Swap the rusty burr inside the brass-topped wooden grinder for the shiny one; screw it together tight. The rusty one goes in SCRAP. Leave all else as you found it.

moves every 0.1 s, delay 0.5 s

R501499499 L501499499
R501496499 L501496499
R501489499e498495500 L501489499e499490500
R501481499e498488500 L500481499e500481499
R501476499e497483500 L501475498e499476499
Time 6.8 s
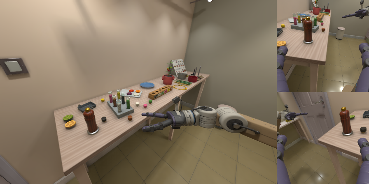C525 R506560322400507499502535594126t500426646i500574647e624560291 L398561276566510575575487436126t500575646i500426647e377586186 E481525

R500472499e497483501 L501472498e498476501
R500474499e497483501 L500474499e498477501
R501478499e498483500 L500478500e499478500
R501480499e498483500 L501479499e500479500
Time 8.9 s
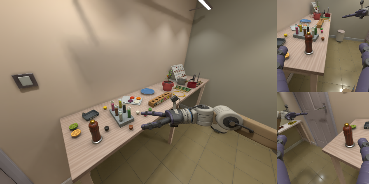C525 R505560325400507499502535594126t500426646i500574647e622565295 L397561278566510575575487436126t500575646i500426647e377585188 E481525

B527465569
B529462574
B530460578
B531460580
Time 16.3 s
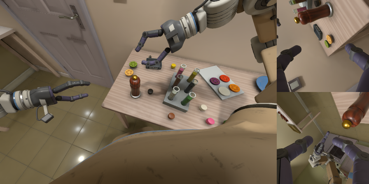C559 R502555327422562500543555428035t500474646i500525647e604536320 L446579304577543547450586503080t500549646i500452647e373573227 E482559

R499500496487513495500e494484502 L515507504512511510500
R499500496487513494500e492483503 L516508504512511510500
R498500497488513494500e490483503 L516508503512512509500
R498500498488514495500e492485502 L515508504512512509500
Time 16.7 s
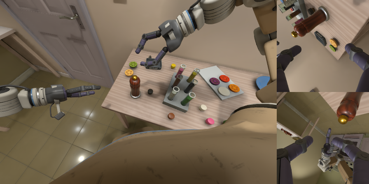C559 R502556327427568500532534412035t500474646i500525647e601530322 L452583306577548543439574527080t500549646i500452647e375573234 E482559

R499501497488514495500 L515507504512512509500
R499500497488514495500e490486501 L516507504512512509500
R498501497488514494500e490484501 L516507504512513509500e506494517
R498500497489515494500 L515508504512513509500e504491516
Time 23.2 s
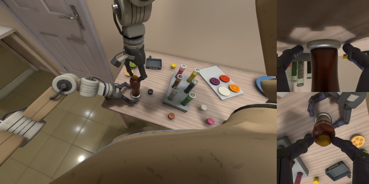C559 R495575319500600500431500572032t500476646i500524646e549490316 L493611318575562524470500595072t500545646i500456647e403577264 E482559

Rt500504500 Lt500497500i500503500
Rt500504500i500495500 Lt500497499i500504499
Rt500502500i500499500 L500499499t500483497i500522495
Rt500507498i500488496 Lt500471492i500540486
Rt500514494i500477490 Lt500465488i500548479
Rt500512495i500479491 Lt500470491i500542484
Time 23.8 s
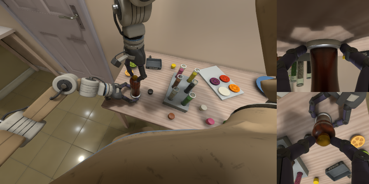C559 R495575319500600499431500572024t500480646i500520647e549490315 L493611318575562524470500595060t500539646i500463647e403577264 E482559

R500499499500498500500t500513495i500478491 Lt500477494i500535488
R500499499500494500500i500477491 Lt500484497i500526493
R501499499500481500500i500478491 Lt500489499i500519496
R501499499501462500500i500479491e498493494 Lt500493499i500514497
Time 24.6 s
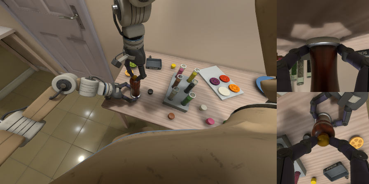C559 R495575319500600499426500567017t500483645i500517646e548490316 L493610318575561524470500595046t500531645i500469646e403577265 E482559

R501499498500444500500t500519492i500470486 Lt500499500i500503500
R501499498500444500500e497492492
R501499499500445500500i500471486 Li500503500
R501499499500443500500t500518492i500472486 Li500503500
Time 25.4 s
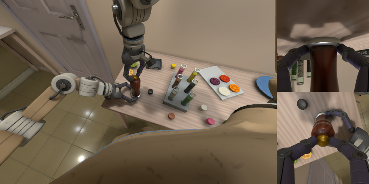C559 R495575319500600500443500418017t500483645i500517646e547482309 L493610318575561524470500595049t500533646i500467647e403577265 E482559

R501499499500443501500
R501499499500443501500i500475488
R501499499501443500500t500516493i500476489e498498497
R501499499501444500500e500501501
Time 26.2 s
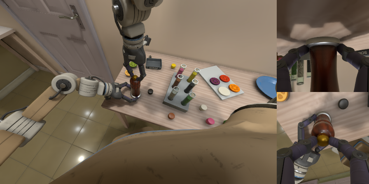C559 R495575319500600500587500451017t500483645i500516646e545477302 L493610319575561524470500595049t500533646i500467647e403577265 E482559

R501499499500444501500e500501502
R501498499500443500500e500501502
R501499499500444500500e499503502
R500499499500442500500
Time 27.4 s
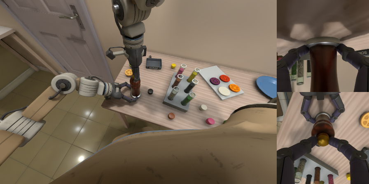C559 R495575319500600500464500593017t500483645i500517646e543475299 L493610319575561524470500595049t500533646i500467647e403577265 E482559

R501499499500529500500t500499500i500501500
R500499499500546499500t500497500i500503500
R501499499500555500500t500496500i500503500
R501499499500557500500
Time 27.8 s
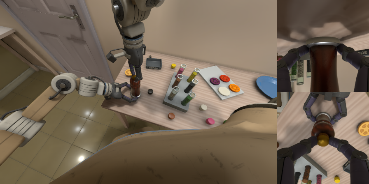C559 R495575319500600500462500592017t500483645i500517646e544475299 L493610319575561524470500595049t500533646i500467647e403577265 E482559

R501499499500558500500t500499500i500502500
R500499499500557500500t500499500
R500499499500557500500i500502500
R501499499500557500500t500499500
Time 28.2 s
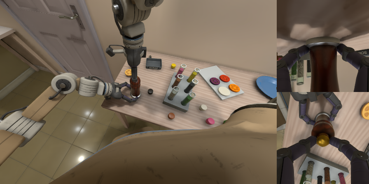C559 R495575319500600500519500598023t500480646i500520646e545477302 L493610319575561524470500595049t500533646i500467647e403577265 E482559

R501499499500557500500t500499500
R501499499500557499500e499507507
R501499499500556499500
R500499499500556500500
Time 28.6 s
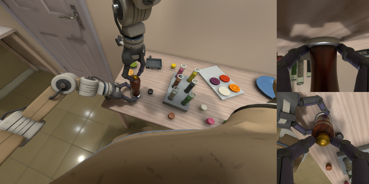C559 R495575319500600500586500551027t500478646i500522647e547481307 L493610319575561524470500595049t500533646i500467647e403577265 E482559

R500499499500556500500
R501499499500556500500
R501499499500557500500e499507505
R501499499500557500500
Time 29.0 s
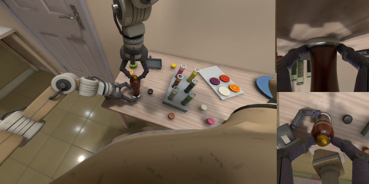C559 R495575319500600500595500470029t500477646i500523647e548484310 L493610319575561524470500595049t500533646i500467647e403577265 E482559

R500499499500556500500
R501499499500556500500
R501499499500557500500e498502501
R501499499499556500500
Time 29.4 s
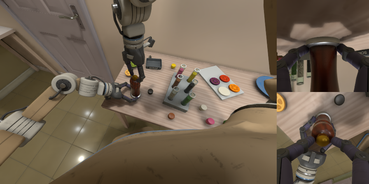C559 R495575319500600500551500414029t500477646i500523647e548487313 L493610319575561524470500595049t500533646i500467647e403577265 E482559

R500499498499557500500e498499499
R501500499500557500500e498499499
R501499499500556499500
R501499499500556500500e499501500
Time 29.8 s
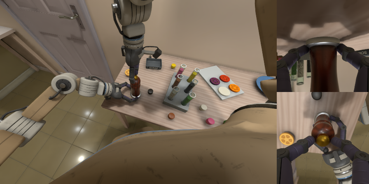C559 R495575319500600500461500408029t500477646i500523647e549490316 L493610318575561524470500595049t500533646i500467647e403577265 E482559

R500499499500556500500
R501498499500557500500e500498499
R501499499500557500500
R501499499500553500500e500503502
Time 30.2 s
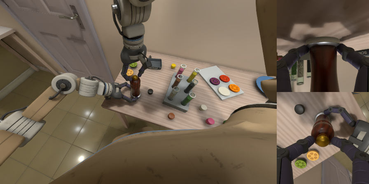C559 R495575319500600500405500468029t500477646i500523647e548491316 L493610319575561524470500595049t500533646i500467647e403577265 E482559

R501499499500533501500
hold
R501499499500502500500
hold
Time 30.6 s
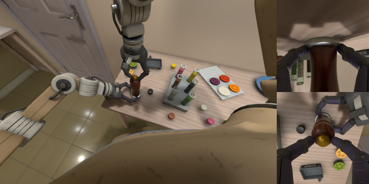C559 R495575319500600500413500549029t500477646i500523647e548490316 L493610319575561524470500595049t500533646i500467647e403577265 E482559

hold
R501499499500496500500t500504500i500495500
R501499499500488500500
R501499499500471500500t500504500i500495500
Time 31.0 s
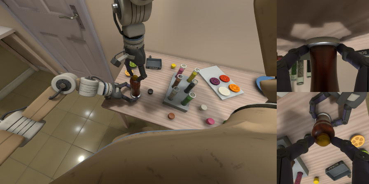C559 R495575319500600500431500573029t500477646i500523647e549491316 L493610319575561524470500595049t500533646i500467647e403577265 E482559

R501499499500454500500t500503499i500495498
R500499498500445500500t500509497i500485494e499492494
R501499498500443500500t500516493i500475488
R501499499500444500500t500517492i500473487
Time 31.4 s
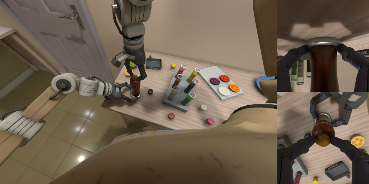C559 R495575319500600500426500567023t500480646i500520647e548491316 L493610319575561524470500595049t500533646i500467647e403577265 E482559

R501499499500443500500t500517493e499492493
R501498499500443501500i500474488
R501498498500443501500t500517493i500473488
R501498499500444500500i500474488e497491491
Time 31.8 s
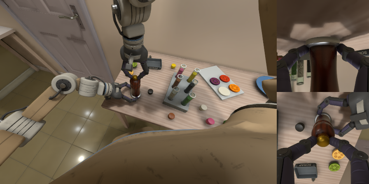C559 R495575319500600500400500499018t500483645i500517646e548488314 L493610318575561524470500595049t500533646i500467647e403577265 E482559

R501498499501443500500
R501498498501443500500t500515493i500476489
R501498499500443500500t500514494i500478490
R501498499500443500500i500479491e496493491
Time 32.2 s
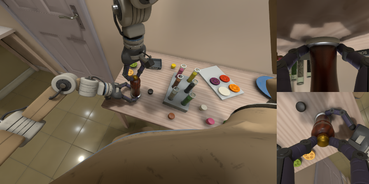C559 R495575319500600500434499425017t500483645i500516646e548485311 L493610318575561524470500595049t500533646i500467647e403577265 E482559

R501498499500442500500
R501498499500444500500
R501498499500445500500e496493491
R501498499500443501500
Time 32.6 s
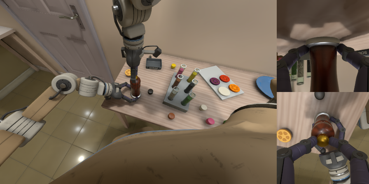C559 R495575319500600500511500401017t500483645i500516646e547481307 L494610318575561524470500595049t500533646i500467647e403577265 E482559

R501499499500444501500e499499497
R501498499500443500500e500502501
R501498499500444500500t500514495i500480492
R501498499500443500500e500501502
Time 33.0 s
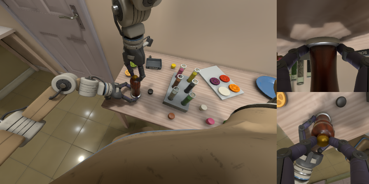C559 R495575319500600500582500442017t500483645i500516646e545478303 L493610318575561524470500595049t500533646i500467647e403577265 E482559

R501498499500444501500
R501499499500444501500t500513495i500481492e500501502
R501499499501444500500t500511496i500483493e499501501
R501499499500444500500t500510496i500484494e499502502
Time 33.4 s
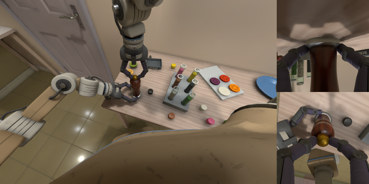C559 R495575319500600500598500522017t500483645i500516646e545477302 L493610318575561524470500595049t500533646i500467647e403577265 E482559

R501498499500444500500t500509496i500485494
R501498499500443500500i500486495
R501499499500447500500t500509497i500487495
R501499499500467500500i500486495
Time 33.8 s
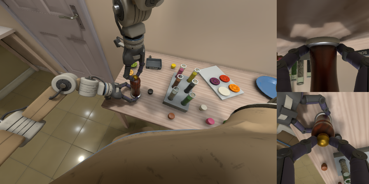C559 R495575319500600500549500587017t500483645i500517646e545477302 L493610319575561524470500595049t500533646i500467647e403577265 E482559

R501499499500487500500t500509496
hold
hold
R501498499500505500500t500507498i500490497
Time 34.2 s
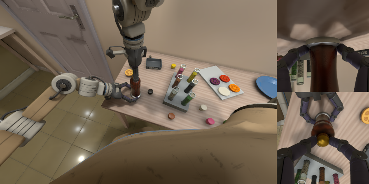C559 R495575319500600500470500596018t500483645i500517646e544476300 L493610319575561524470500595049t500533646i500467647e403577265 E482559

R501498499500512500500t500502500i500496499
R501499499500529500500t500499500i500501500
R501499499500546500500t500497500i500503500
R501499499500554500500t500496500i500504500
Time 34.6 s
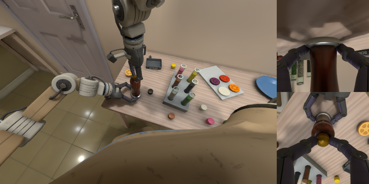C559 R495575319500600500460500591018t500483645i500517646e544475299 L493610319575561524470500595049t500533646i500467647e403577265 E482559

R501499499500557500500t500497500
R500499499500556500500t500499500
R500499499500557500500t500499500
R501499499500557500500i500501500e501507507
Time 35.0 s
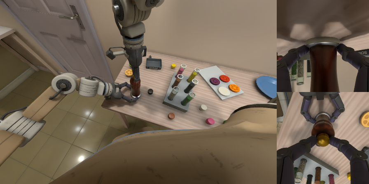C559 R495575319500600500499500600022t500481646i500519647e545477302 L493610319575561524470500595049t500533646i500467647e403577265 E482559

R501499500501556500500
R500499499500555500500
R501499499500557500500
R501499499500556499500
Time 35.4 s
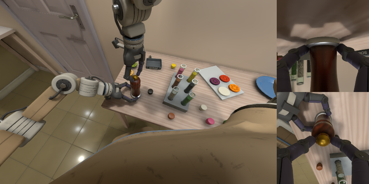C559 R495575319500600499574501567027t500478646i500522647e547480306 L493610319575561524470500595049t500533646i500467647e403577265 E482559

R501499499500555499500
R500499499500557500500t500499501
R500499499500557500500e500507506
R501499499500557500500t500499500
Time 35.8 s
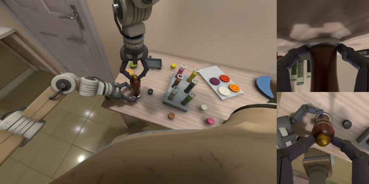C559 R495574319499600500599501490028t500478646i500523647e548483310 L493610319575561524470500595049t500533646i500467647e403577265 E482559

R501499499500557500500
R501499499500557500500
R500499499500556500500
R500499499500556500500e498501500
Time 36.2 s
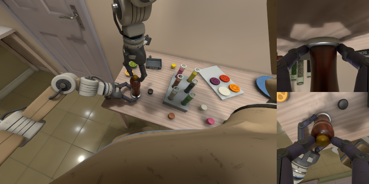C559 R495574319500600500560500420029t500477646i500523647e548487313 L493610319575561524470500595049t500533646i500467647e403577265 E482559

R501499499500557500500
R501499498500556500500e499499499
R501499499499556500500e499499499
R500499499499556500500
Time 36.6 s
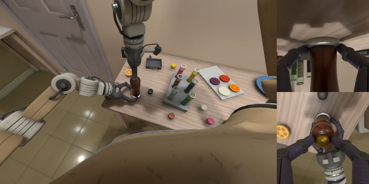C559 R495574319500600500481500402030t500476646i500523647e549490316 L493610319575561524470500595049t500533646i500467647e403577265 E482559

R501499499500557500500e499500500
R501499499500556500500e499498499
R501498499500557500500e499498498
R501499499500556500500
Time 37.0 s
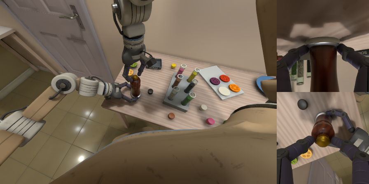C559 R495574319500600500414500448030t500476646i500523647e548490315 L493610319575561524470500595049t500533646i500467647e403577265 E482559

R500499499500553500500
R500499499500534500500e499504503
hold
R501499499
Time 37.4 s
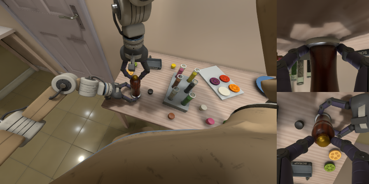C559 R495575319500600500405500530030t500476646i500523647e548490315 L493610319575561524470500595049t500533646i500467647e403577265 E482559

hold
Rt500505500i500494500
R501499499500496500500
R500499499500489500500t500505500
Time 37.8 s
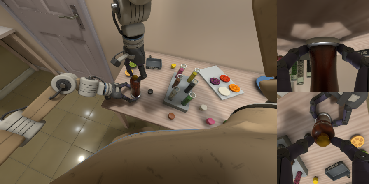C559 R495575319500600500431500572030t500476646i500523647e548491316 L493610318575561524470500595049t500533646i500467647e403577265 E482559

R500499499500472500500t500502499i500495498
R501499499500454501500t500506497i500488495
R501499499500446501500t500510496i500483493e500491494
R501499499500445500500t500512496i500482493
R501498499501443500500t500514494i500478490
